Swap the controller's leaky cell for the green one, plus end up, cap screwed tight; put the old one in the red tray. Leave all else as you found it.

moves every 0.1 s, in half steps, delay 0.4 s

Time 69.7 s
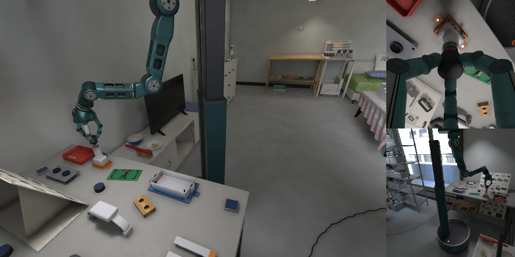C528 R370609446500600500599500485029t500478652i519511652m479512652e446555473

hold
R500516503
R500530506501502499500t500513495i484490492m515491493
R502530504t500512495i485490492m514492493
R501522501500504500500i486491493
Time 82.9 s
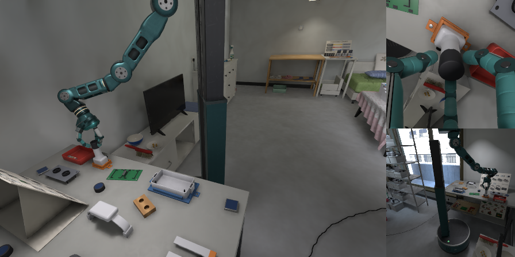C528 R370617446497600501405497530041t500471652i525514652m475514652e414536468

R500500500500392500500
R500500500501392501500
R501500499501390501500
R501500499501392501500
R501500501501392501500
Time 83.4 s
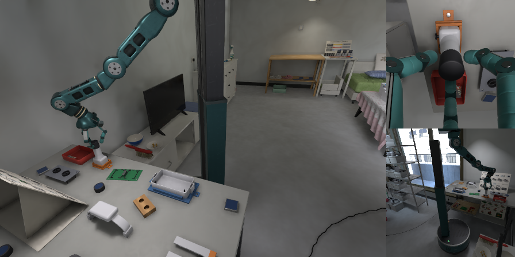C528 R370617446498600498423497437043t500470652i526515652m474515653e413532460

R501500501500392500500
R500500500500392500500
R500500500499392501500
R501500501499394501500
R501498501499412501500
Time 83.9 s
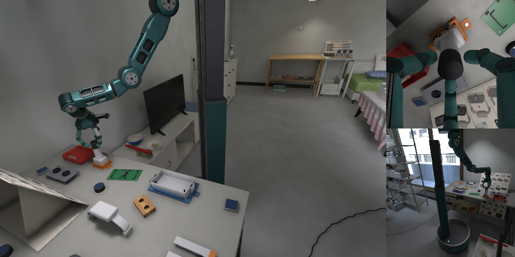C528 R370617446501600497512497401043t500470652i526515652m474515653e428544461

R500498500499434501500
R500500500499464501500
hold
hold
R500500500500500500500
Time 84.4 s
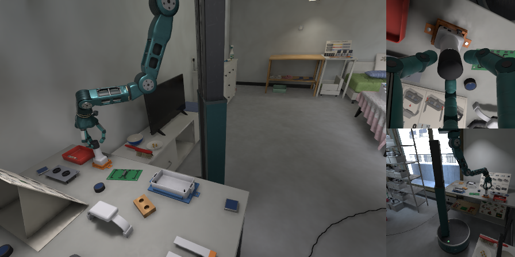C528 R370616446503600499587497451043t500470652i526515652m474515653e441553469

R500500500
Rt500502500i498499500m503498500
Rt500504500i496498500m505497500
R500500500500502500500
Rt500504500i496498500m505497499
R500500500500506500500t500504500i496498500m505497499
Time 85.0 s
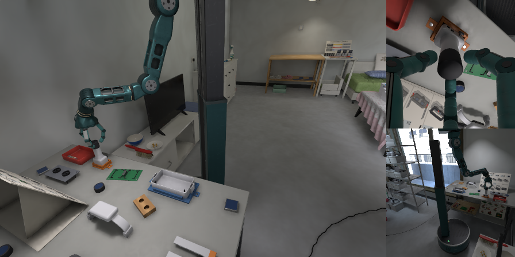C528 R370616446503600499594497466043t500470652i526515652m474515653e443554471

R500500500500524500500t500499500i496498500m501500500
R500500500500550500500t500503499i496498498m505497498
R500502500501578499500t500511495i487493493m514492493
R500502500501598499500t500518493i480489489m522487488
R499500499500606500500t500520491i478487487m524486486
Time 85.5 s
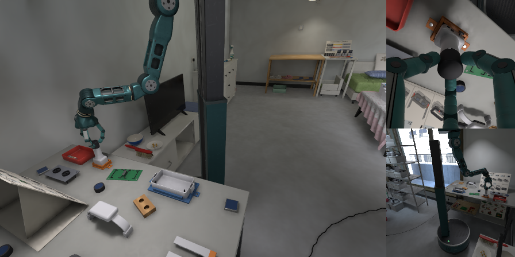C528 R370616446503600499593497464033t500475652i522512653m479512653e443554471

R499500499500608500500m524486486
R500500500501608499500
R500500500501608499500
R499500501500610500500
R499500501499608499500
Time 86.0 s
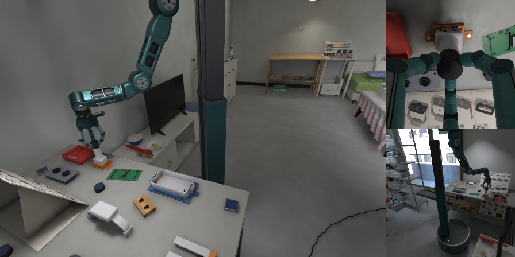C528 R370617446501600497546497411030t500476652i519511651m480512652e434548464

R499500501499608499500
R500500500499608499500
R500500500500610500500
R501502501500608500500
R500502503499608499500
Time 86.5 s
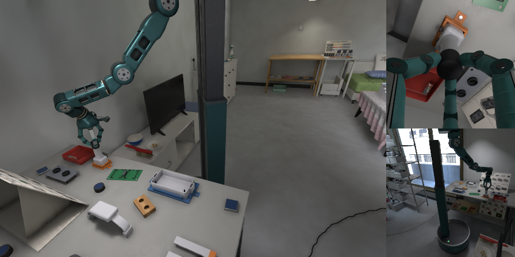C528 R370617446498600498451497413030t500476652i519511651m480512652e418536459

R501502501499608499500
R500502500500608500500i479488488m523485486
R500502500499608501500m523485486
R501502501499608501500m523485486
R501502501499608501500m523485486
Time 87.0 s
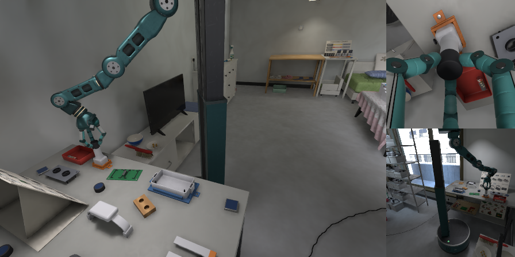C528 R370617446497600501400497494029t500476652i519511651m480512652e411531464

R500502500499610501500m523485486
R500504500500608503500m523485486
R500504500500610503500m523485486
R500502500500606503500m523485486
R500502500500588503500m523485486
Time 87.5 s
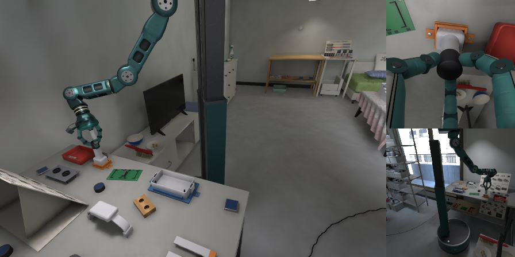C528 R370617446499600503441497581029t500476652i519511651m480512652e422544473

R500504500500566503500m523484486
R500504500500538503500m522484486
R500502500i480488489m522484486
Ri480488489m522484486
Ri480487489m522484487
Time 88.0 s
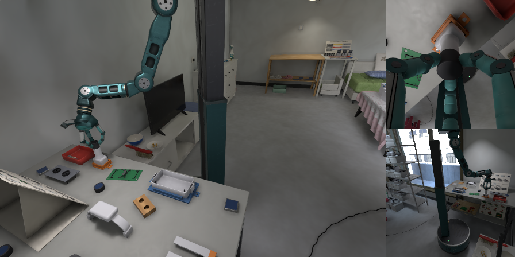C528 R370617446502600502530497595029t500476652i519511651m480512652e438553477

Rt500515494i484490492m517488491
Rt500505498i494497498m506496497
Rt500499500i501500500m499500500
Rt500499500
R500504500503494500500t500498500i501501500m499501500
R500502500503474500500t500498500i501501500m498501500
R499500499500450500500t500497500i502501500m497502500
R499500501500422500500t500498500m498501500
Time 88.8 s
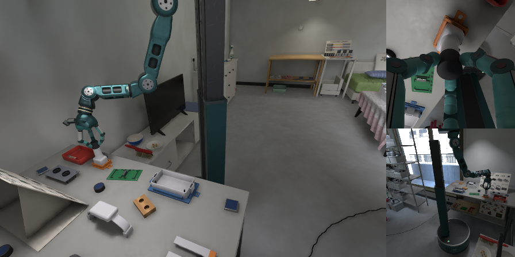C528 R370617446501600502546498589032t500475652i520512652m479512652e441554477

R499498501500402500500t500500499i501501499
R497498500500394500500t500501500
R499498499499392499500i501501500m499501500
R500498500499390499500t500499501
R500498500500392500500i502501501m498501500
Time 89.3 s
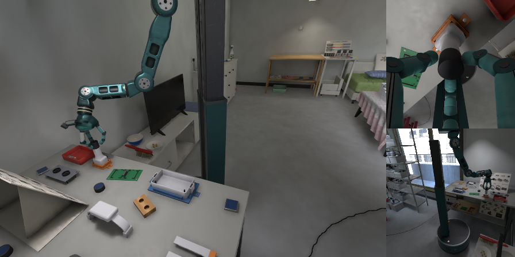C528 R370617446500600503513497599039t500471652i523513652m476514652e436552477

R500500500500392500500
R500498500501392499500t500499500
R499498499501392499500
R500498497501392499500
R501498499500392500500
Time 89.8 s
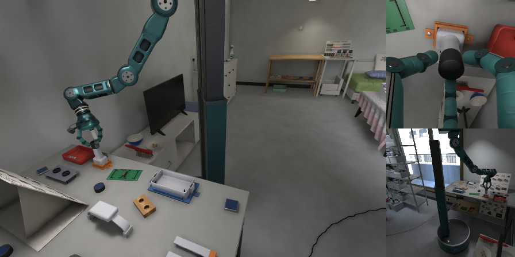C528 R370617446497600502424497565041t500471652i525514652m475515652e420542472

R501498499500392500500
R501500499500392500500
R500500500500392500500
R500500500501392501500
R500500500501392501500
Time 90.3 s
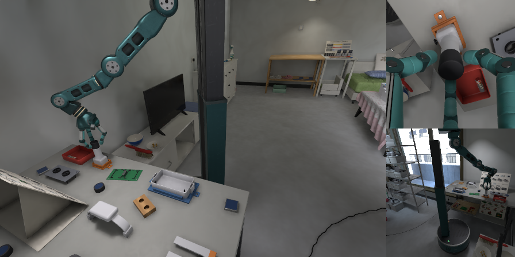C528 R370617446498600499404497471043t500470652i525515652m474515652e410530462

R501500499500392500500
R501500501500392500500
R501498501500392503500
R501500501500392503500
R500500500500392500500
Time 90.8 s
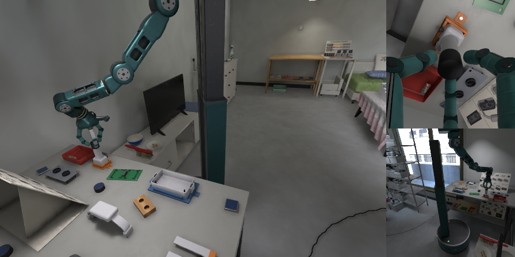C528 R370617446500600497472497404043t500470652i525515652m474515652e421539459

R500500500500394500500
R500500500499412501500
R501500501499434501500
R500500500499464501500
R500500500500488500500
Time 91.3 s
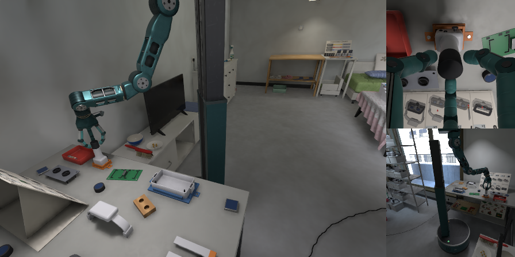C528 R370616446503600498565497424043t500470652i525515652m474515652e437550466

hold
hold
Rt500503500i498499500m502499500
Rt500505500i496498500m504498500
Rt500505500
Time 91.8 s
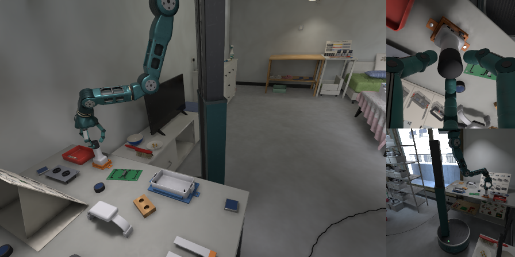C528 R370616446503600499594497465043t500470652i525515652m474515652e443554471

R500502500500506500500t500505500i496498500m504498500
R500502500500526500500t500501500i496498500m504498500
R501500499500550500500t500499500i499500500m504498500
R501502499500578500500t500507497i493496497m507496497
R500502500500598500500t500520491i478487488m521488488
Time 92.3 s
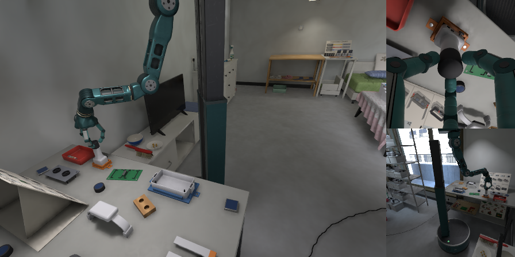C528 R370616446503600499594497465036t500474653i523513652m477513652e443554471

R500502500500606500500t500530484i467480476m533481476
R500500500500608500500t500531482i465479473m535480473
R500500500500608500500
R500500500501608499500t500530483m534480475
R499500499500608497500i466480474
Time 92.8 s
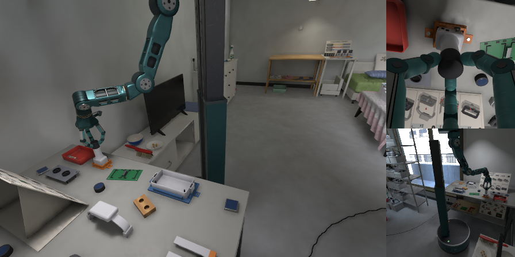C528 R370617446502600498562497422030t500477652i520512652m480512652e437550466

R499500499499608499500i466480474
R500500500500608500500
R500500500500608500500
R500500500500608500500
R499500501499608499500
